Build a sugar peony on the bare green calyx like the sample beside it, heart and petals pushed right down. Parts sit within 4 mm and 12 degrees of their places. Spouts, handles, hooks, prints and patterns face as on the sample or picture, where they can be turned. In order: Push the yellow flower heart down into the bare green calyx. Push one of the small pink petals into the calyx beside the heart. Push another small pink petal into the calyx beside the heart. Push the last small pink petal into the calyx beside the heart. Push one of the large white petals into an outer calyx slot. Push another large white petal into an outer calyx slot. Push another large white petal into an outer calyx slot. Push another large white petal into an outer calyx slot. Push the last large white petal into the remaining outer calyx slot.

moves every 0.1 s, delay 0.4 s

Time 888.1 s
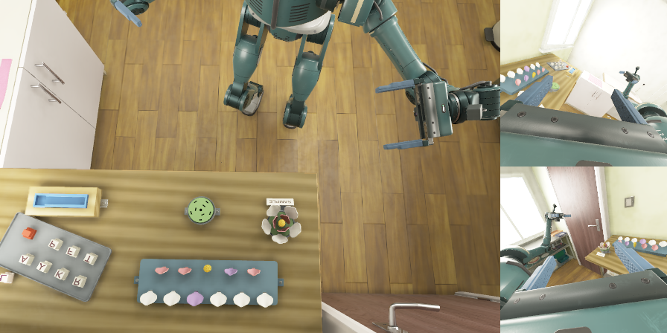C575 R450674396571507430429501429110e409742460 L571671321401508488486472595110e630729368

R500487500e504487500 L500487500e500485503
R500494500 L500494500
hold
hold
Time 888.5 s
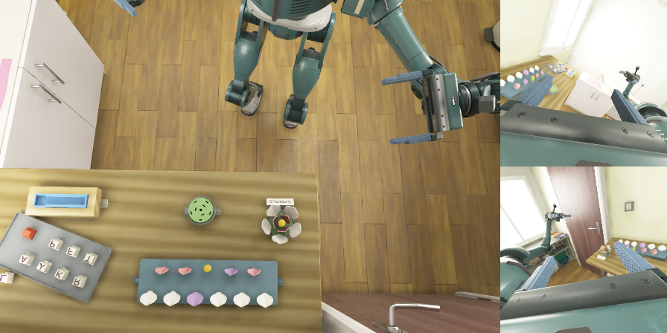C575 R450667396571507430429501429110e409735460 L571663321401508488486472595110e630722368

hold
hold
hold
B504498502
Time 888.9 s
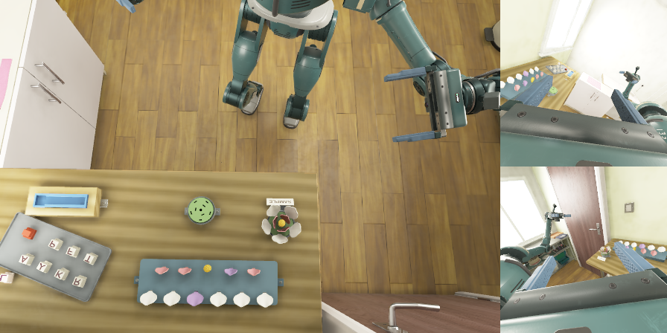C575 R450665396571507429429501429110e410732460 L571661321401508488486472595110e630718369

B511494505
R499500499 B520490509
B528485512
B536481515
B543478519
B549476522
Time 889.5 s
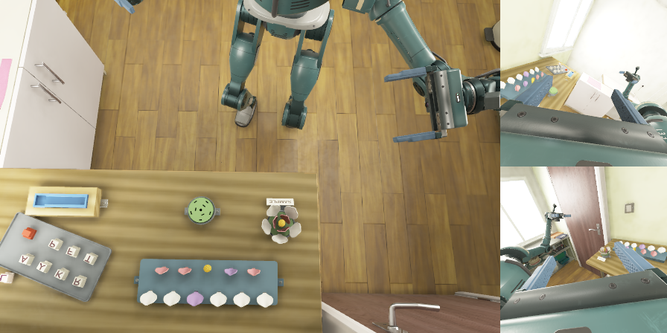C575 R449664394571507430430501429110e408732458 L571660320401508487486472595110e629718368

B554473524
B559470525
B562469527
B563468528
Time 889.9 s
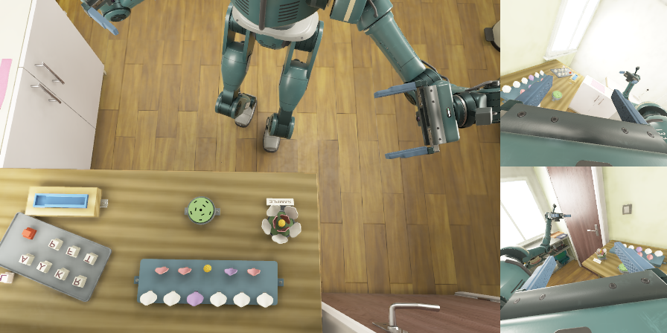C575 R438664376575507434433501425110e393732434 L564660309402509482481472594110e618718358

B562469528
B562469527
L500500500 B560470526
B557471525
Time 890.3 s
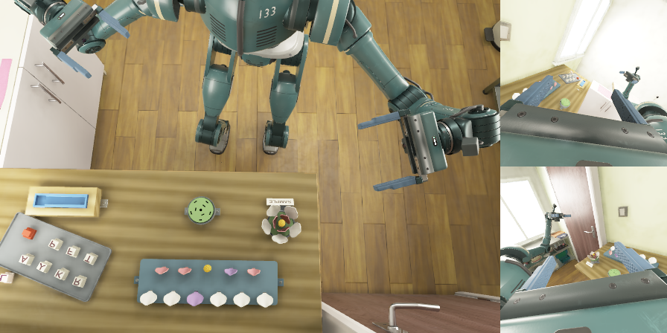C575 R426664353579507439439501421110e379732411 L556660294403508476474472592110e609718348

B552474523
B547477521
B540480518
B533483514
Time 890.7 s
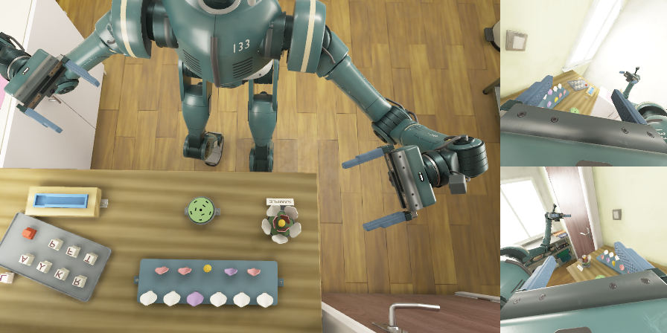C575 R414664323584507445445501416110e362732378 L549660275406508468467472590110e596718334

B525487511
B517491507
B508496504
hold
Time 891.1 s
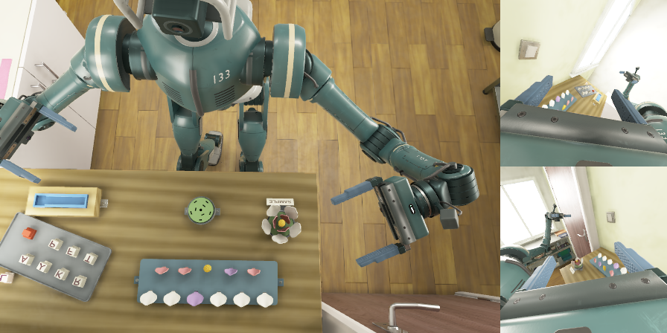C575 R407664299587507451451501413110e352732351 L544661259408509462461472588110e588718322

hold
hold
hold
R501501499500502501460 L499502499501499498460
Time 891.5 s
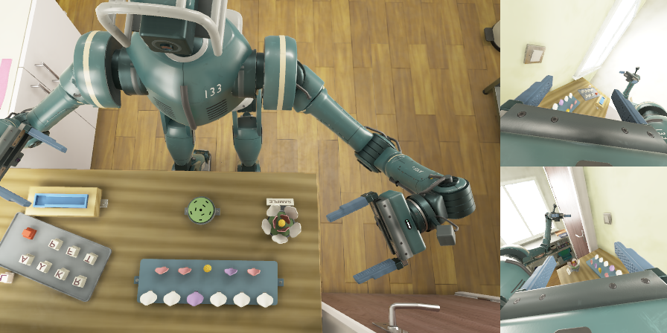C575 R404664290588507453453501412110e348732340 L542661254409509460459472587110e585718317

R503502498500503503460 L498504499501497495460
R507506494501506507460 L495510499502494491460
R512512489502509509460 L491517497504491487460
R520518483503512511460 L486528495506488484460
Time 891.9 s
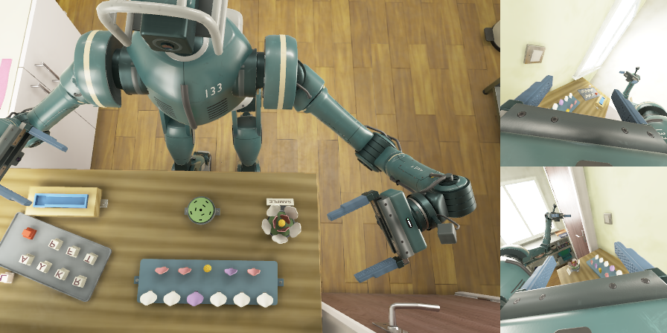C575 R405664291588507453453501412110e348732340 L543660254409508460459472587110e585718317

R528524477503514512460 L481539493508487483467
R533529472503514513463e487470498 L477547491510486483500
R535533471503514512500e501481476 L476550491510486483500
R536536470504513511500e513492459 L474553491511486484500
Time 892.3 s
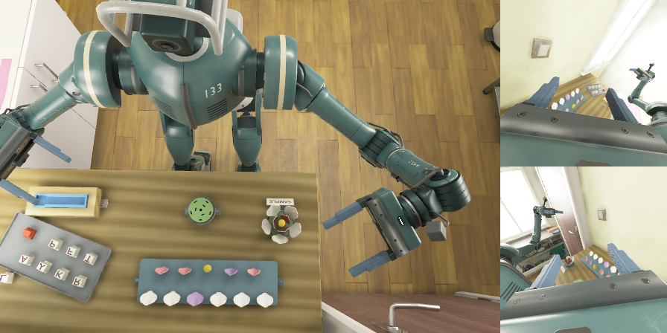C575 R408667288583515446445498416083e345728342 L540665253414521453449475582083e587716320

R538538470504512510500e522499452 L473554491512486485500
R537542471505509509500e529506454 L473555490514485486500e486503478
R536546473506506508500 L472556490515484486500e479507470
R535550474506502507500 L471557491516484487500e472509465
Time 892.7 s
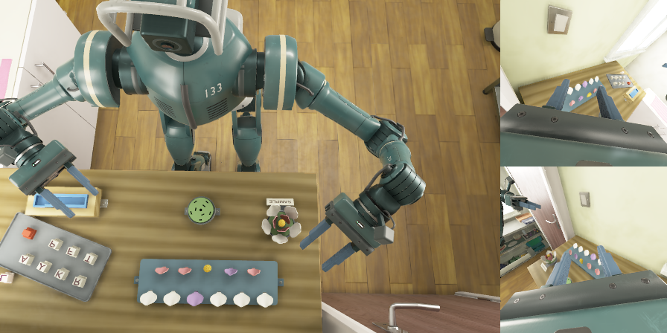C575 R420679277566531432431491428047e341718340 L531683250434547442428481567050e591715324

R533552477506499505500 L472556491517483488500
R531556480507495503500 L473556491518483489500
R528557482507492502500 L475554491518483491500
R527557483507489502500 L477551493517484493500e467504475
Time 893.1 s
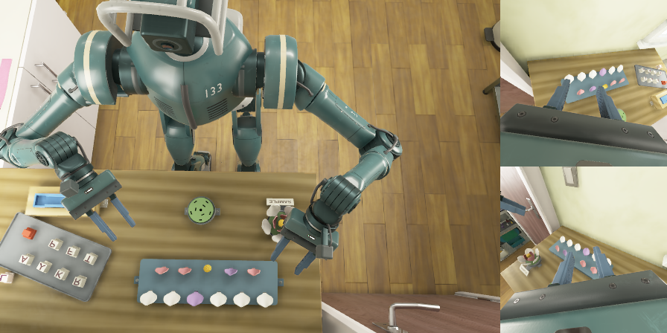C575 R436696264552544427423487438037e352720321 L519707247459571442412488547050e585716316

R526556484508487501500 L481547493516485494500e472501480
R525551486507486500500 L488536494512489496500
R523546488506485499500 L493526496508493498500
R518535491504486498500 L497516498504496499500
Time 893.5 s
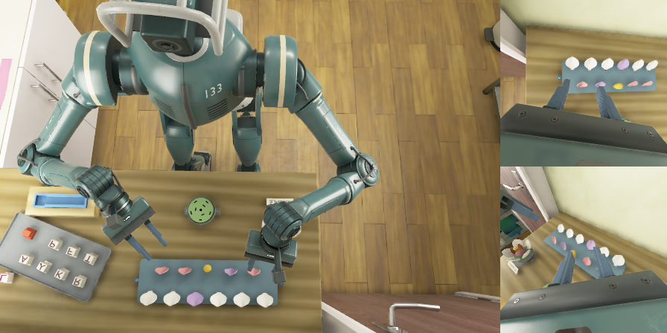C575 R448719255553554434428489432037e361730317 L508731243486589456402495522050e570720302

R513525493503488497500 L499508499
R508514496502492498500 L500503500
R504507499501495498500
R502502500500497499500
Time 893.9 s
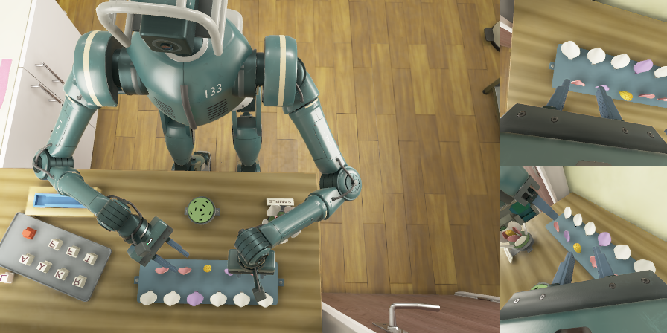C575 R458740248564560452443495418037e367736316 L502747241499596471400500504050e560721297

hold
hold
hold
R500500500
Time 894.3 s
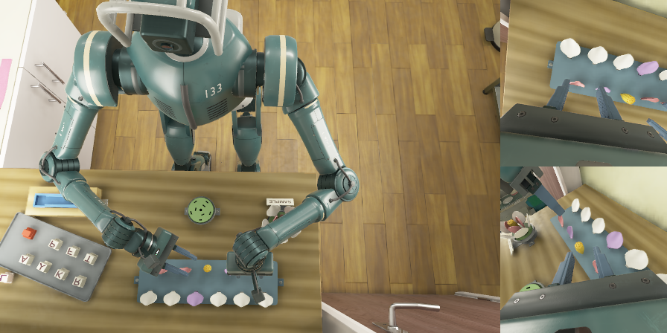C575 R462748246572559463454500411037e370738315 L502749241499596472400500503050e560722297

hold
R501501500
R503502500
R509507499
R516512498
R521517496
R523519496
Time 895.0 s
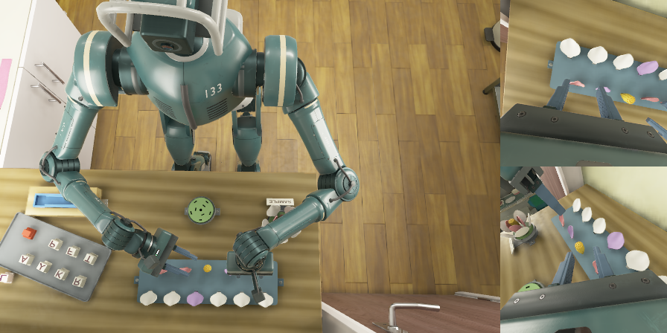C575 R462748246572559463455499411037e370738315 L502749241499596472400500503050e560722297

R518517496
R511513497
R505507498
R502503499
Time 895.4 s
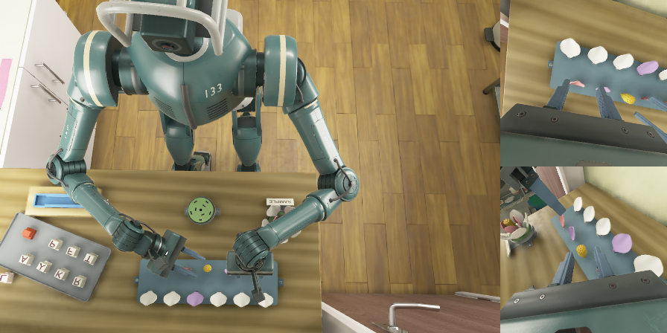C575 R468752245572559463455500411037e375740314 L502749241499596472400500503050e560722297

hold
hold
R500500500500500500476
hold
